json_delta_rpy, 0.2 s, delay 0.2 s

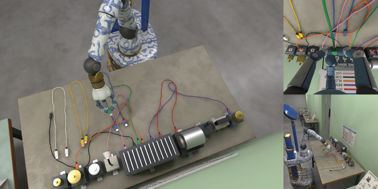R 504 -260 130, 56 -1 -83, 41 87 27, 15, tips 0 -3 146, 14 18 142, 18 -10 95. Base. Camera 860 -229 1086, -37 16 -92, 34 94 2

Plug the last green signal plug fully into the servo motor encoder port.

{"arm": {"position": {"x": 0.0, "y": 45.0, "z": 1.5}, "rotation": {"roll": -0.2, "pitch": -0.2, "yaw": -0.2}, "grip": 0.00}}
